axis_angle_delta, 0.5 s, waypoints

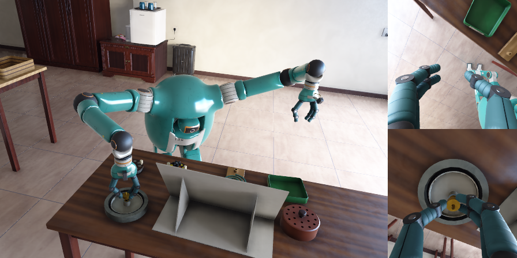R 556 -360 885, -1 0 -100, -1 100 0, 17, tips 0 -18 145, 12 14 145, -12 18 147. L 444 451 1080, 0 0 -100, 0 -100 0, 45, tips 0 32 145, 12 -30 147, -12 -30 147. Base. Camera 1423 -394 1633, -83 28 -47, 29 96 6

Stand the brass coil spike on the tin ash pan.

right position: 0.0 0.0 -1.2; gripper: 0.2; thumb: 0.0 0.9 -0.3; index: 0.0 -0.5 -0.2; middle: 0.0 -0.9 -0.3
left position: 0.0 0.0 0.0; gripper: 4.6; thumb: 0.0 0.1 0.1; index: 0.0 -0.1 0.0; middle: 0.0 -0.1 0.0
base: 0.0 0.0 0.0
